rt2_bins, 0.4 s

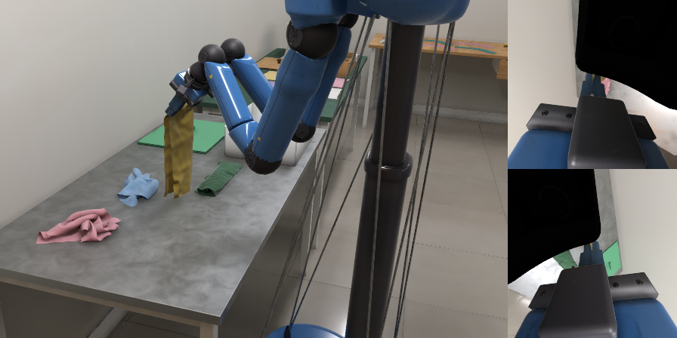R 506 -132 1135, 60 -11 -79, 78 -14 62, 3. L 526 -12 1134, 61 -11 -79, -77 14 -62, 3. Base. Camera -132 1445 1612, 24 -89 -38, -96 -28 4

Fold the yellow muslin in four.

0 128 127 128 129 128 128 239 128 128 128 128 128 128 255 132 67 128
